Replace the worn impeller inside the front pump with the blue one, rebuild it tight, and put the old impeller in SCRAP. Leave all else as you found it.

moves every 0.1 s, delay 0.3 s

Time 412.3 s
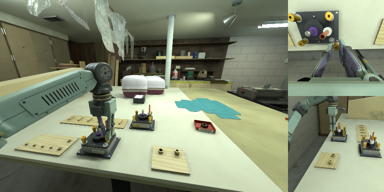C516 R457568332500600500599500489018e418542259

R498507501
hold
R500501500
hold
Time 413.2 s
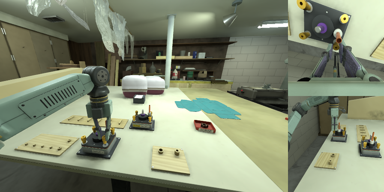C516 R454571333499600500599501514018e417543258

R500505500
R500504500
R500504500
hold
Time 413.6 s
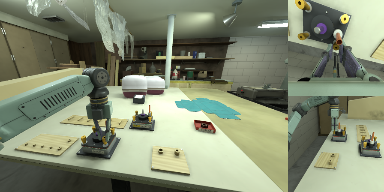C516 R454572333500600500599500514018e417543258

hold
R500502500500522500500
R500502500500544500500
R500502500500553500500
R500502500500553500500e495514509
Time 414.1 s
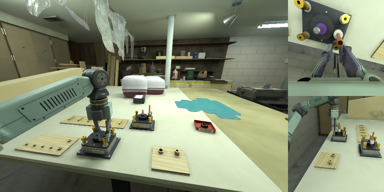C516 R454573333500600500599500514018e416544258

R500502500500553500500e497508504
R500502500500552500500e498505502
R500502500500553500500e500499498
R499502500500553500500e500501500
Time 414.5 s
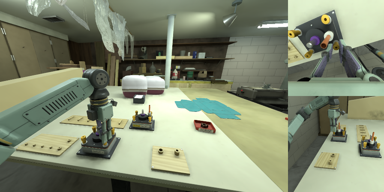C516 R454573333500600500583500444018e413551263

R499502500500552500500e499502501
R499502501500554500500e500498498
R499502501500553500500e500500500
R499502501500553500500e499503501
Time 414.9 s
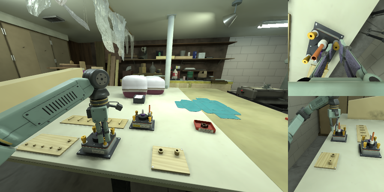C516 R454573333500600500519500402018e413552263

R499502501500553500500e500499499
R499502501501552500500e500500500
R500502501501552501500e499503501
R500502501500553501500e498508506
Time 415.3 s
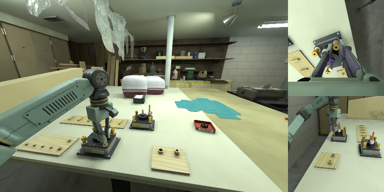C516 R454573333501600500443500418018e413552263

R500502502500553500500e498508506
R500502502500549500500e499504503
R500502501501531500500
hold
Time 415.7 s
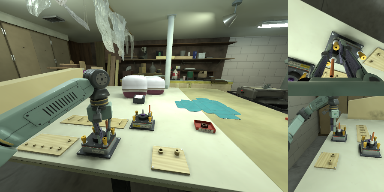C516 R454573333500600500401500483018e413553264

R500502502500502500500
hold
R500500500
hold
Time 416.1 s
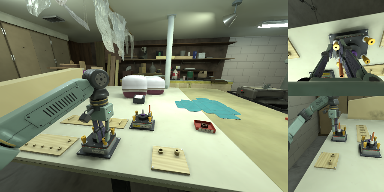C516 R454573333500600500404500530018e412555265

hold
hold
R500501501500499500510
R500502501500494500506
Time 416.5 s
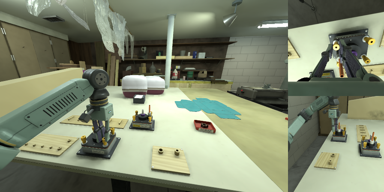C516 R454573333500600500405500530018e412555265

R500501501500476500500
R500500500500457500500e506479484
R500499499500448500500
R500499499500446500500
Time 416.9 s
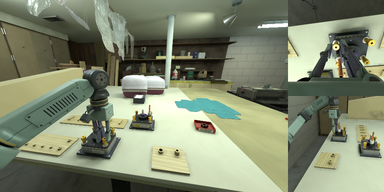C516 R454574333500600500402500521024e412555265

R500500500500446500500e506485489
R500500500500446500500e502495496
R500500500500446500500e500499499
R499500501500445500500e500500499
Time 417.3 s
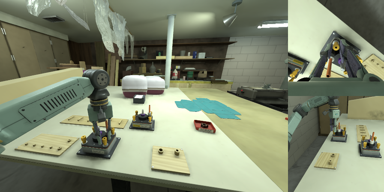C516 R454573333500600500415500447024e416545258

R500500500500447500500e499502501
R500500500500447500500e499503501
R500500500500446500500e500500500
R500499500500445500500e500499499
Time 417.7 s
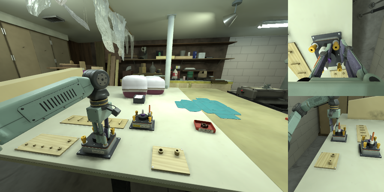C516 R454573333500600500481500402024e416544257

R500499500500447500500e499501501
R500500500500446500500e499503502
R500501500500447500500e500500500
R500500500500447500500e501498499
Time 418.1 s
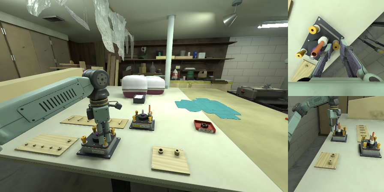C516 R454573333500600500559500419024e416544257

R500499500500447500500e501498499
R500500500500450500490e502496498
R500500500500467500500e501498499
R500500501500490500500
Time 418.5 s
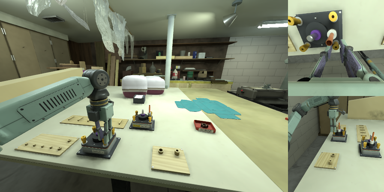C516 R454573333500600500599500487024e416544257

R500500501500519500500e494514510
R500500501500543500500
R500500501500553499494
R500500501500556499500e495516512
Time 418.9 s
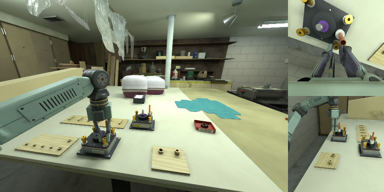C516 R454573333500600500598500521018e416543257

R500500501500556500500e499504503
R500500501501556500500e500498498
R500500501501556499500e499501501
R501500501500554500500e499503502
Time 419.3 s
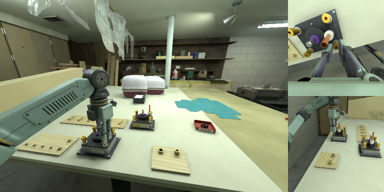C516 R454573333500600500584500446018e413552263

R501500501500554500500e501499500
R501500501500555500500e501497498
R501500501500555500500e499502501
R501500501500555500500e499502501
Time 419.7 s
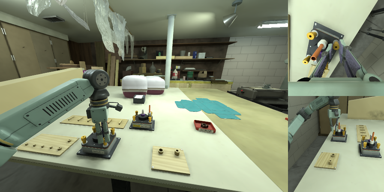C516 R454573333500600500516500401018e413553263

R501500501500554500500e500500499
R501500500500554500500e500500499
R500500500500555500500e500500499
R500500500500555500500e500500500
